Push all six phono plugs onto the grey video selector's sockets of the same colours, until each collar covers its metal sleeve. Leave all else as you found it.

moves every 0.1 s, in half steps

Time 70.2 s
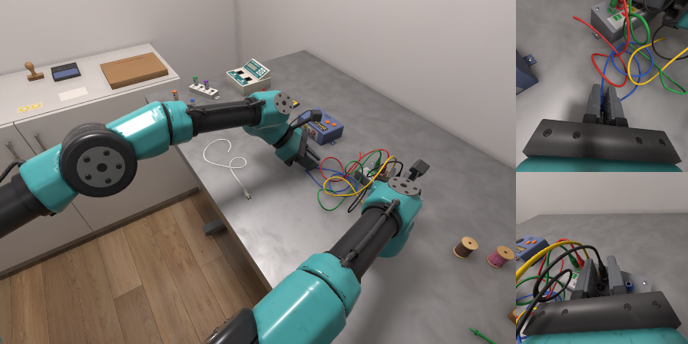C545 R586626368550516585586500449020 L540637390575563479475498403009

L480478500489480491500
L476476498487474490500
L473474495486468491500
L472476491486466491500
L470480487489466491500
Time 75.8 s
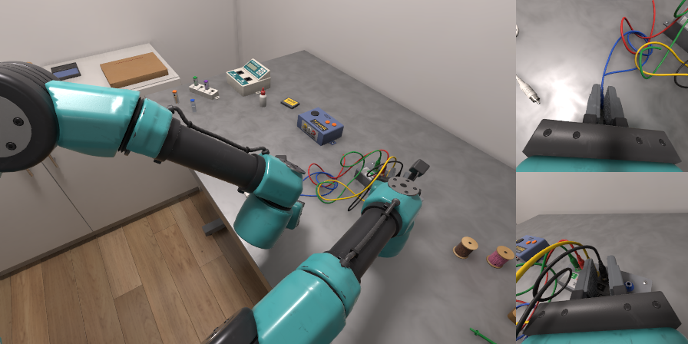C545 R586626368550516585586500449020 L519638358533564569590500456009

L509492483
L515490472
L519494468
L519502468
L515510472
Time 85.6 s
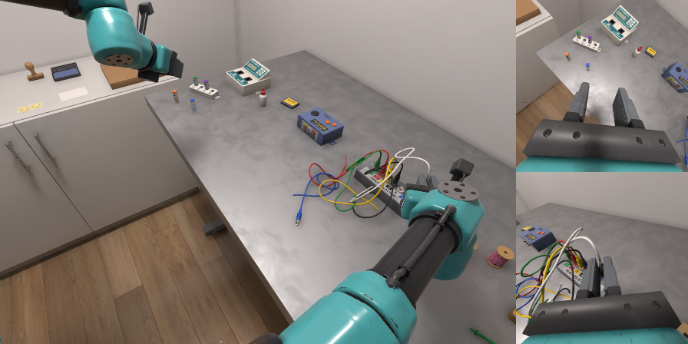C545 R591616355538521590592492463010 L448586427527565572594500465040

R485520545514516503500
R483514534510516504500
R484512524507514504500
R490504515504510504500
R494504508503508503500
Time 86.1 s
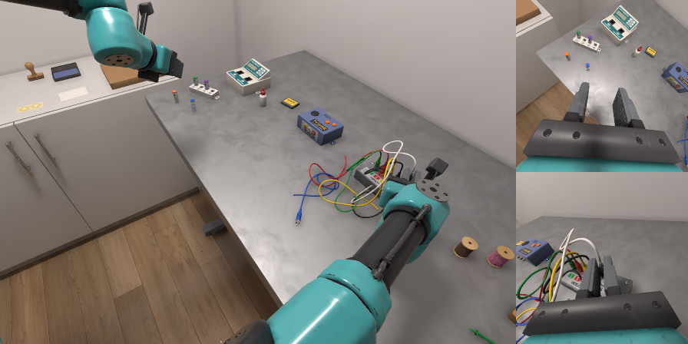C545 R588619362549516586587499451010 L448586427527565571594500465040

hold
R499502501
hold
hold
hold
R503500503
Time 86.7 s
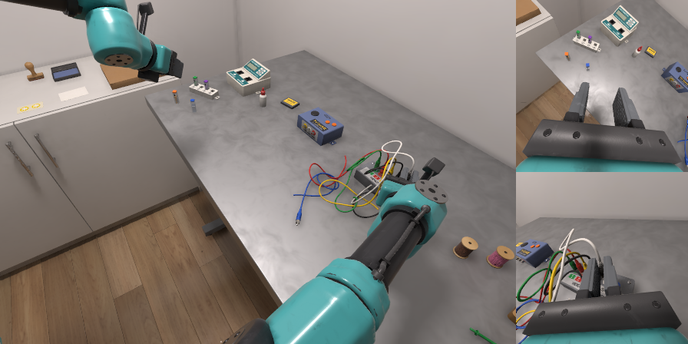C545 R587619362550516585586499450010 L448586427527565571594500465040

R504502507
R503506509
R501510507
R501508504
R501506501
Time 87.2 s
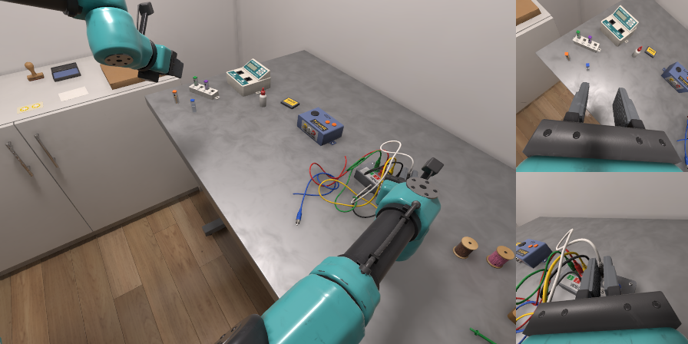C545 R588621364550516585586499450010 L448586427527565572594500465040

R501506501
R500508500
R500510500
R500510500
hold
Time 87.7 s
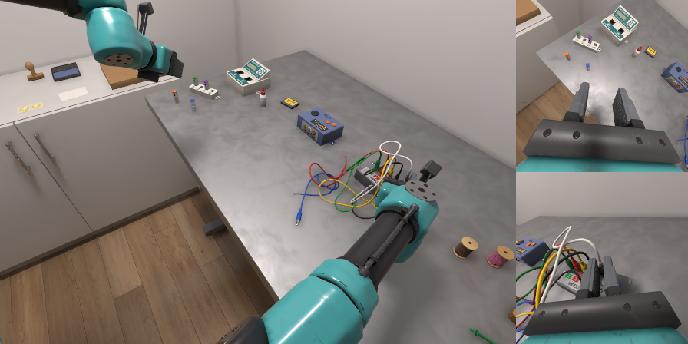C545 R588623364550516585586499450010 L448586427527565571594500465040

R500502500
hold
hold
R500506500
R500512500
R500518500
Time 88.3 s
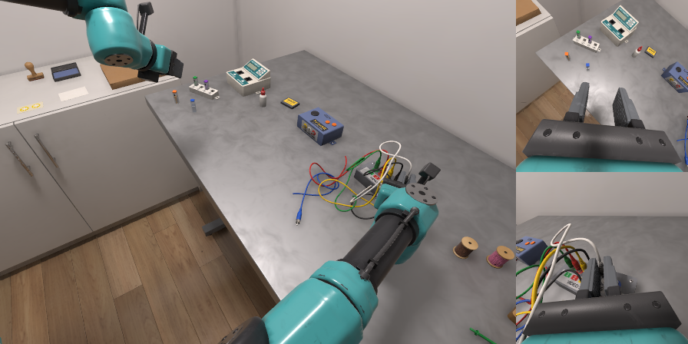C545 R588624364550516585586499450010 L448586427527565572594500465040

R499522499499500501500
R499524499497500503500
R499528499
R499528499
R499524499
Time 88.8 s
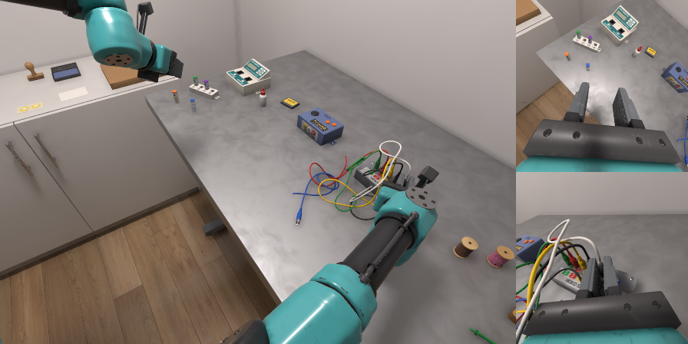C545 R588626364550515585586500450010 L448585427527565572594500465040

hold
hold
R500510500
R500498500499500501500
R500494500
hold
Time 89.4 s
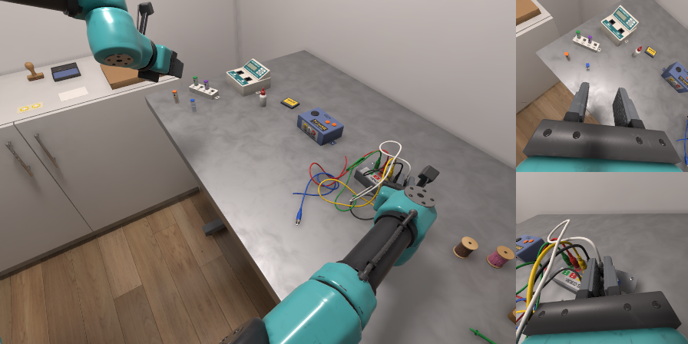C545 R588626364550516585586500450010 L448586427527565571594500465040

hold
R500500500
hold
hold
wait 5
R500500500500500500510
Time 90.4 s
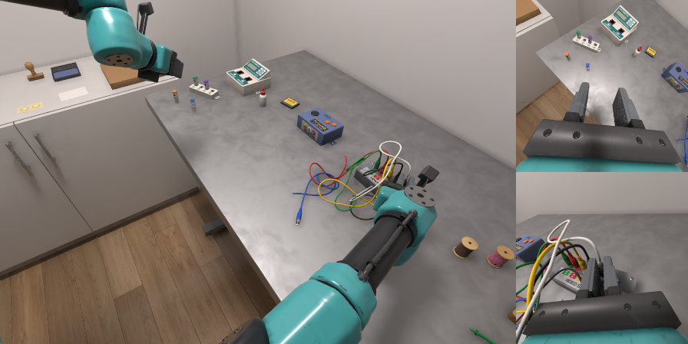C545 R588626364550516585586500450010 L448586427527565571594500465040

hold
hold
hold
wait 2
R496494493499498501500
R492488483497498503500
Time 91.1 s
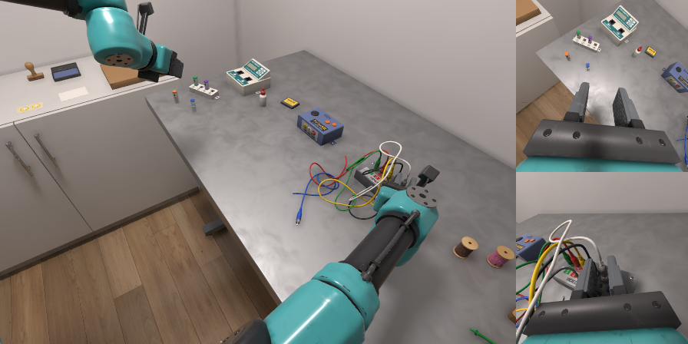C545 R588625363549517586587500450020 L448586427527565571594500465040

R493484470491494506500
R492486460487490510500
R499484450483486514500
R505486442479482515500
R498484438474480517500
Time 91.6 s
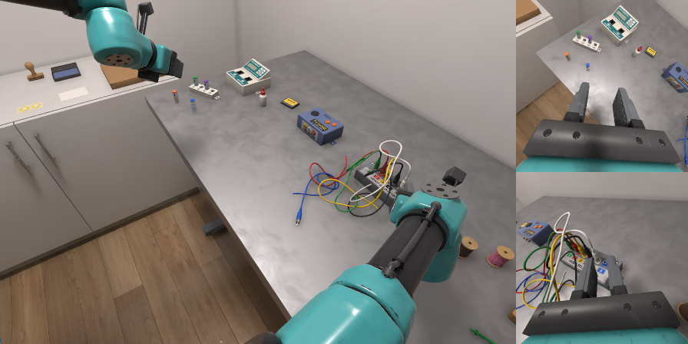C545 R587621350536534587592503461020 L448586427527565571594500465040

R485480439473480515500
R465476447472480514500
R448476458470482512512
R437476469469482511500
R430476476466482511500
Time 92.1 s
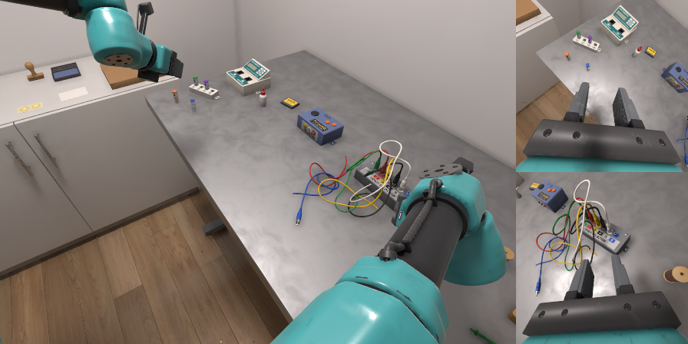C545 R575614338515561578597506477032 L448586427527565571594500465040

R425480483466486511500
R422480489466488508500
R419484497465488507500
R416488506463490505500
R418494516462492504500
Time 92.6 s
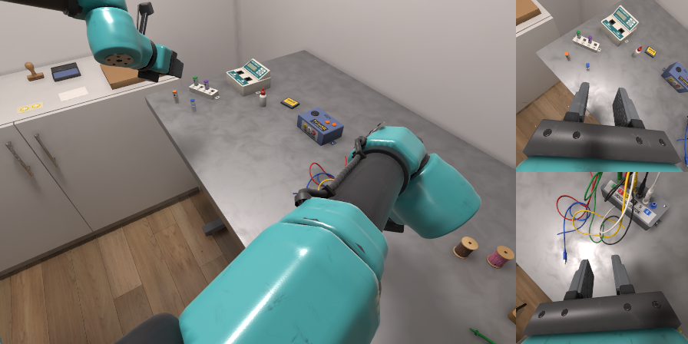C545 R554610336503583555599506485032 L448586427527565571594500465040

R416498526462494504500
R420504536462496504500
R424512543463498502500
R429522547463500502500
R433532546463502502500
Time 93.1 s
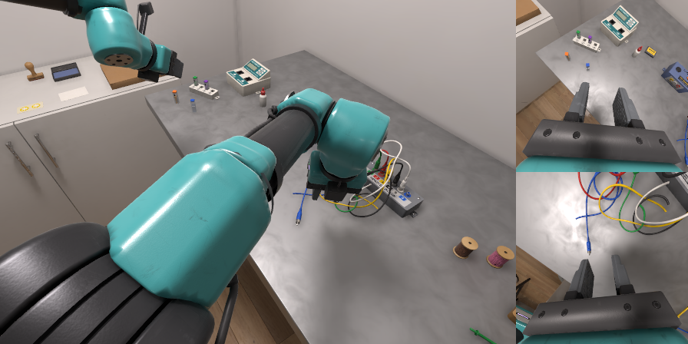C545 R533613346500597523599504485032 L448586427527565572594500465040

R444548537462504504500
R460558528463504502500
R476562518466506502500
R489556508469506502500
R499544501475504502500
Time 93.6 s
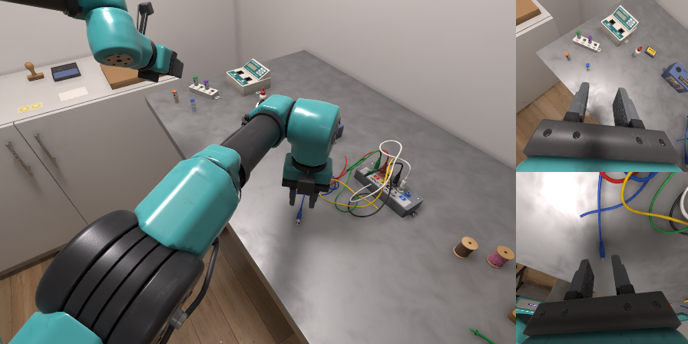C545 R526628352498600491598501479032 L448586427527565572594500465040

R500532500482502504500
R501518499490502501500
R501510499
R499502499
R500502500499500501500
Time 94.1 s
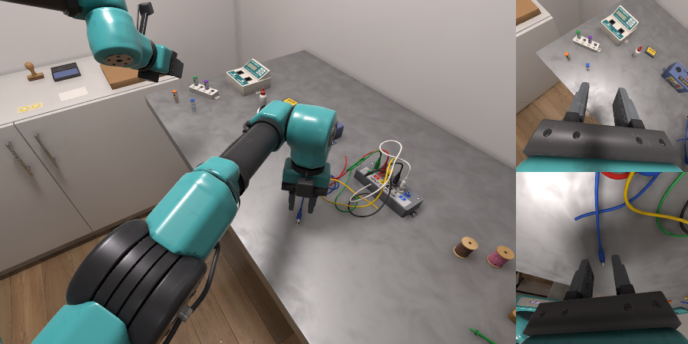C545 R525631351496599485598500478032 L448586427527565572594500465040

R500500500
hold
hold
hold
R500508500500502500486
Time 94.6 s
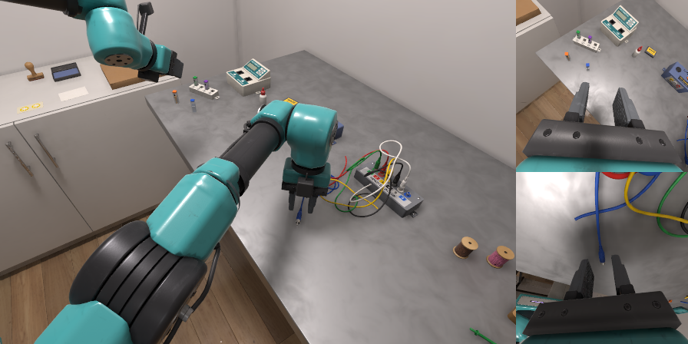C545 R525631351496599484598500478032 L448586427527565571594500465040

R499516501
R500524503500504500500
R500528500
R500528500
R500520500
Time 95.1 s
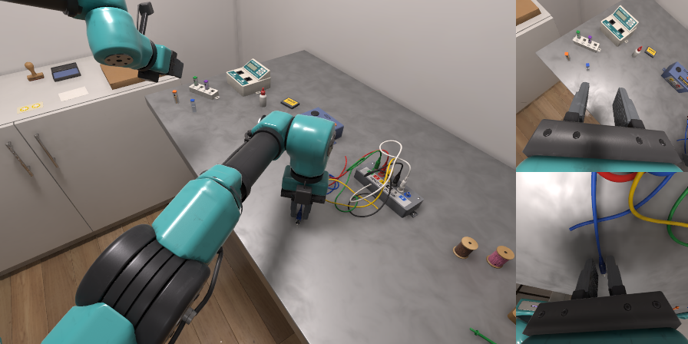C545 R525638352496599484597501476018 L448586427527565571594500465040

R500514500
R500508500
hold
R500504500500500500482
hold
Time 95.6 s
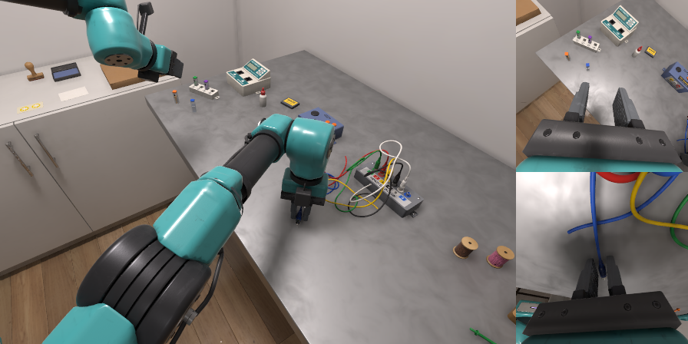C545 R526639352496599485597500476013 L448586427527565571594500465040

hold
hold
hold
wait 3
R499494501501498501500
R497480500506498503500
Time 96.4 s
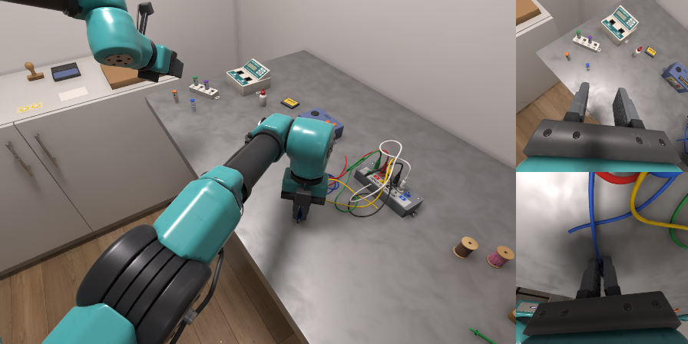C545 R525638352496599485597501477009 L448586427527565571594500465040

R500462497511494506500
R501450496517492509500
R504440496524492510500
R510430493528490512500
R519424488532492510500
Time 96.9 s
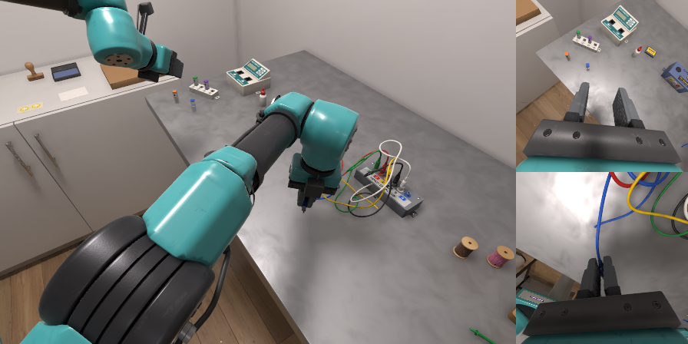C545 R527623350488599505598513486009 L448586427527565571594500465040

R526424483534494509500
R540426478537496506500
R550438474537500506500
R561450468538502505500
R568462467538504502500
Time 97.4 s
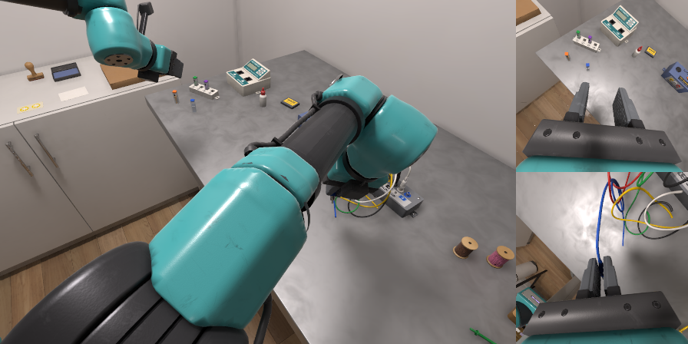C545 R540606343483591538597522493009 L448586427527565571594500465040

R573476466537506501500
R575486469535508499500
R577492473535510496500
R577496478534510495500
R575498486534512492500
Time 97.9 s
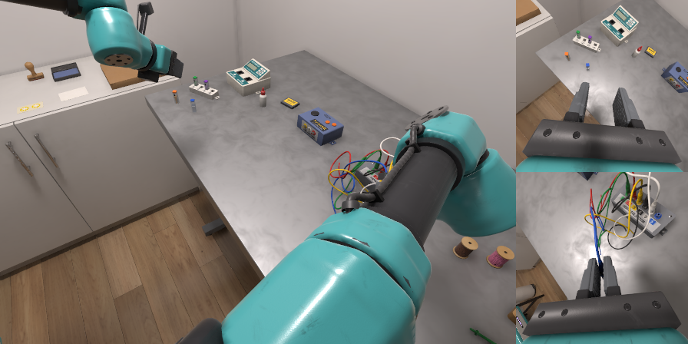C545 R560603336489574567597521492009 L448586427527565571594500465040

R575504494533512491500
R575508500533514488500
R573514507531514486500
R568514512531516483500
R565520518530516482500
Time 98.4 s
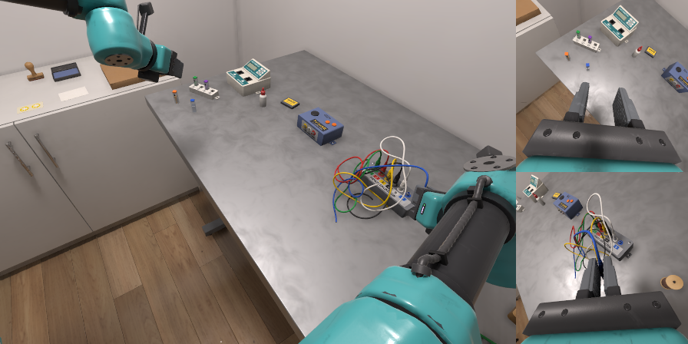C545 R580606337508551586598512484009 L448586427527565572594500465040

R562520524527518482500
R558524531527518482500
R546528539527518482500
R535534547524518482500
R518530550521518485500
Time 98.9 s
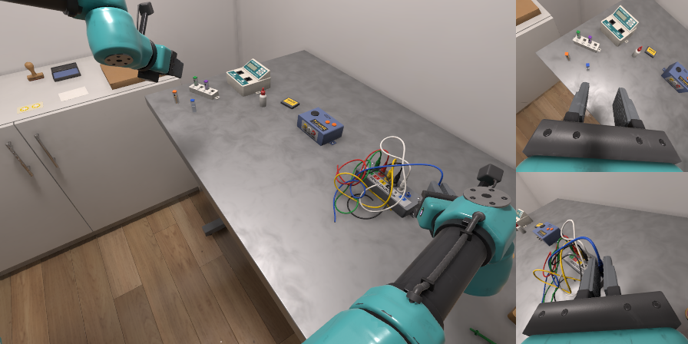C545 R593613347529527592595501470009 L448586427527565572594500465040

R504528550519518488500
R491522542513518493500
R484518535509516497500
R487510527506516497500
R490510518503516500500
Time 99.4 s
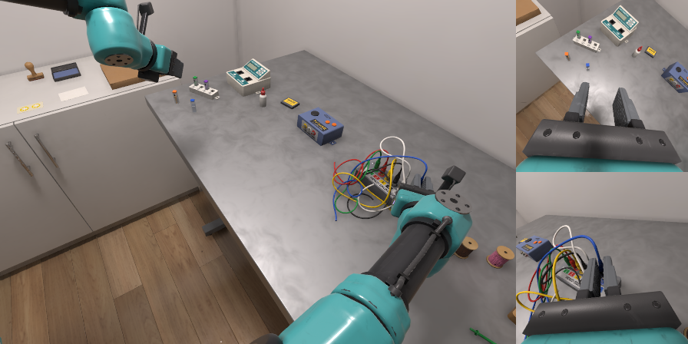C545 R591618357545516588589499455009 L448586427527565572594500465040

R493506510501512501500
R494504506500508500500
hold
R500500503500502500500
hold
